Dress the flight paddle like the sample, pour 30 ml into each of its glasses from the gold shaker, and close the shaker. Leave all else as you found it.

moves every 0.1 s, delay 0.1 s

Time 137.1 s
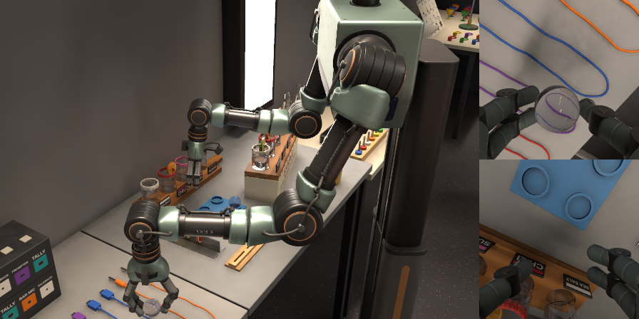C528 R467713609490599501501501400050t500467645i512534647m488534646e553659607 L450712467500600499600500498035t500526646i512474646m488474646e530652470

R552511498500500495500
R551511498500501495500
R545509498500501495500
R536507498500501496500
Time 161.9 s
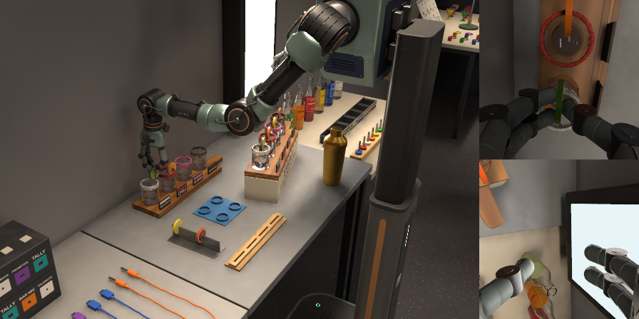C528 R541666730460588525425453546047t500467646i512532647m488532647e636646703 L429707617494600504586507450001t500510645i512491647m488491646e504643579

L501508499
L501508499
L501507499
L501506499
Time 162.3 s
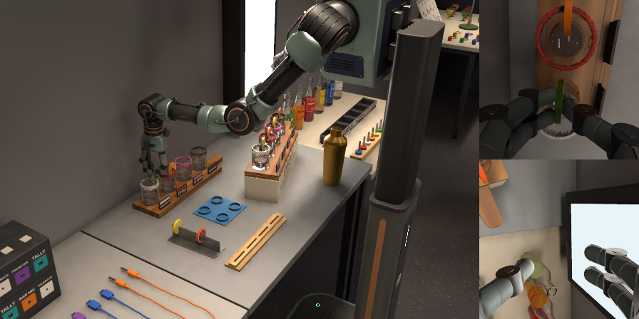C528 R541666730460588525425453546047t500467646i512532647m488532647e636646703 L429711617494600504586507450001t500510645i512491647m488491646e504643579

L500504500
hold
hold
L501499499
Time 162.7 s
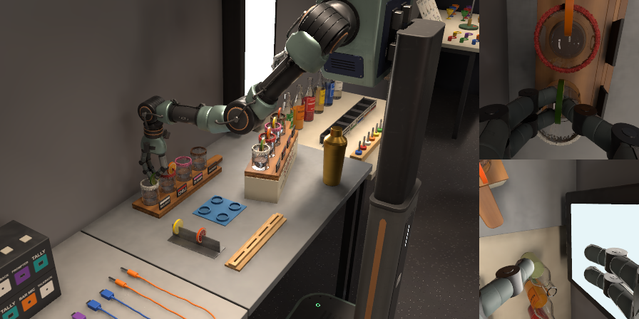C528 R541666730460588525425453546047t500467646i512532647m488532647e636646703 L429713617494600504586507450001t500510645i512491647m488491646e503643579

hold
Lt500495498i500505498m500503499
Lt500498499i500502499m500501499
Lt500501500i500499500m500499500
Lt500502500i500498500m500498500
L501499499t500503500i500496500m500497500
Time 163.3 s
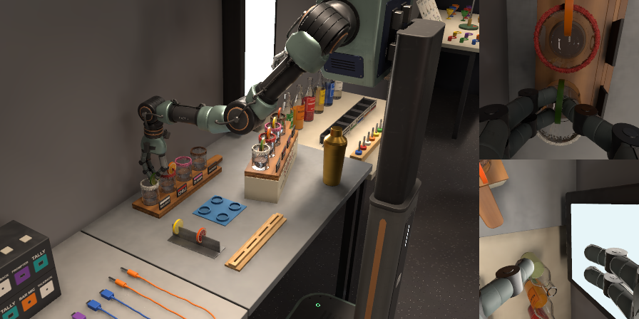C528 R541666730460588525425453546047t500467646i512532647m488532647e636646703 L429713617494600504586507450004t500511646i512490647m488490647e503643579

Lt500504500i500496500m500496500
Lt500505500i500495500m500496500
Lm500497500
hold
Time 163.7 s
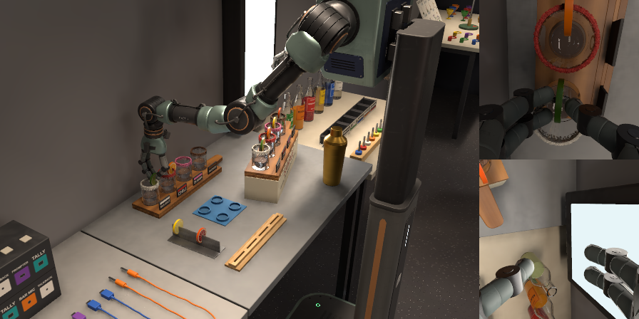C528 R541666730460588525425453546047t500467646i512532647m488532647e636646703 L429713617494600504586507450012t500515646i512486647m488486647e504643579

hold
hold
hold
L501490499t500502500i500498500m500498500
L502482498
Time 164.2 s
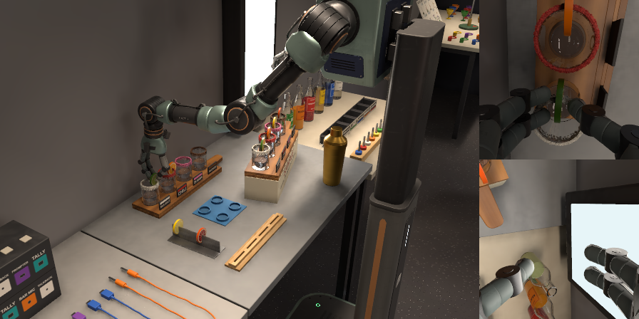C528 R541666730460588525425453546047t500467646i512532647m488532647e636646703 L429712617494600504586507450016t500517646i512484647m488484647e504643579

L505478490501500499500m500498500
L509480480502500498500
L514491467504500498500
L519503457506500497500
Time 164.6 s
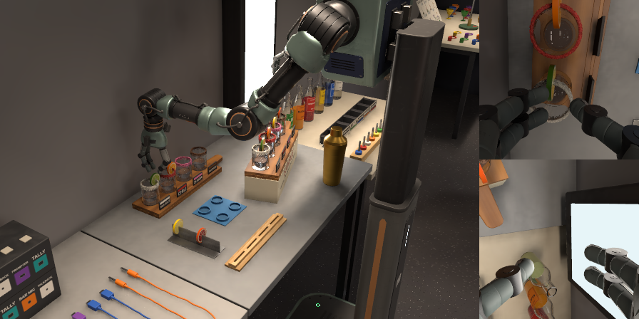C528 R541666731460588525425453546047t500467646i512532647m488532647e636646703 L432704610495600507586507450019t500519646i512482647m488482647e507647570

L521510452506500496500
L521510451506499496500
L521510452506499497500
L521510453506500497500
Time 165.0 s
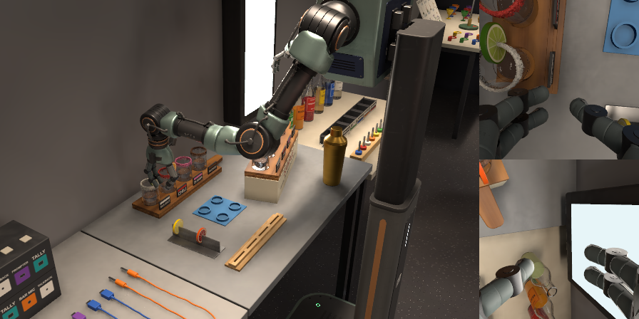C528 R541666730460588525425453546047t500467646i512532647m488532647e636646703 L440708593500599514587507451019t500519646i512482647m488482647e512649553

L521510454506500496500
L520510455506500496500
L517508461505500497500
L514505470504500498500
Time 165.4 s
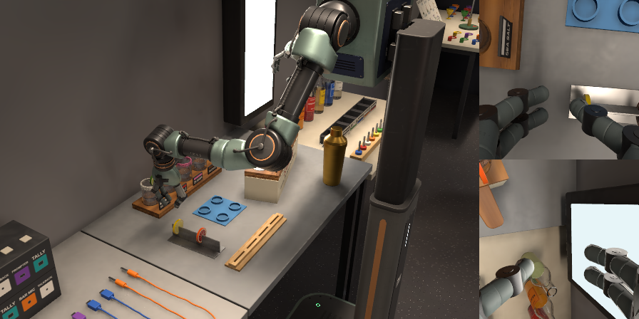C528 R541666730460588525425453546047t500467646i512532647m488532647e636646703 L449713572505597523587507452019t500519646i512482647m488482647e518643526

L510503480503500499500
L506502488502500499500
L504501494
hold
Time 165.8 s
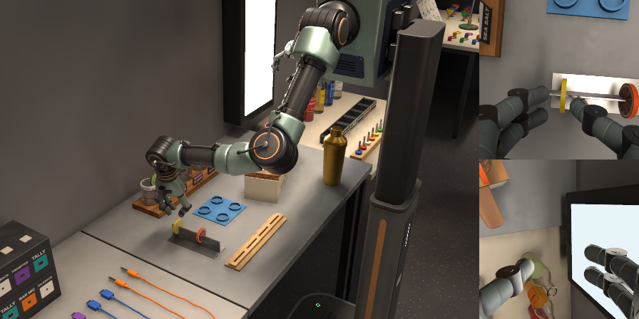C528 R541666730460588525425453546047t500467646i512532647m488532647e636646703 L452714566506596526587507452019t500519646i512482647m488482647e520640520

L501499500
hold
L501500500
L501507500
L501515500
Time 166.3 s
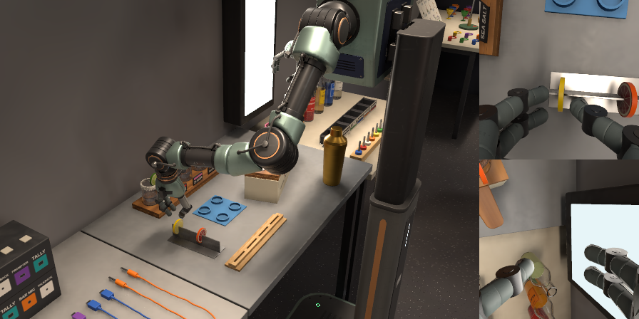C528 R541666730460588525425453546047t500467646i512532647m488532647e636646703 L452715566506596526587507452019t500519646i512482647m488482647e520640520

L501519500
L501518500500501500500
L501514500
L501509500
